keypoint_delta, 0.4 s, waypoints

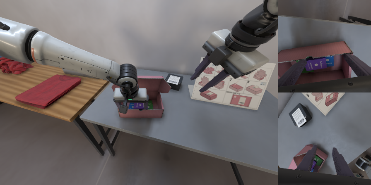R 237 206 305, 0 93 37, 33 35 -87, 50. L -33 392 333, 1 95 31, -100 1 2, 118. Base. Head 0 40. Camera 1238, 0 64 77, 100 0 0

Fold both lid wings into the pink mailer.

R500500500 L495501491494499498503501499 B500500500 E500500
